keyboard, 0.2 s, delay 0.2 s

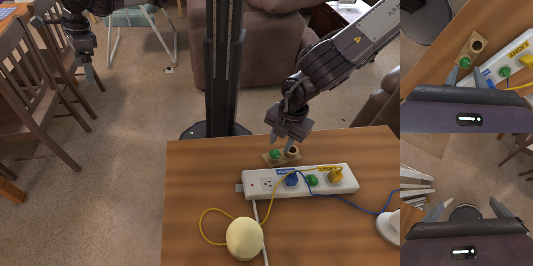R -376 397 594, -21 97 -14, -56 0 83, 110. L 209 538 399, 0 100 0, 72 0 -70, 36. Base. Camera 1382, -4 77 64, 100 5 0

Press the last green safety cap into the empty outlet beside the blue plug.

-
